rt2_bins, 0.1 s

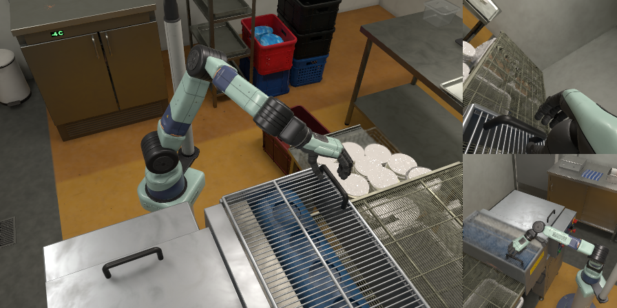R 88 593 1210, 15 33 -93, -47 85 23, 36, tips 15 21 124, 21 72 125, 4 72 125, -12 73 122, -27 75 110. Camera 814 624 2005, -63 -27 -73, -39 92 -1

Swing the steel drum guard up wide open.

0 129 131 121 127 126 134 159 128 128 128 128 128 128 128 128 128 128 128 128 128 128 128
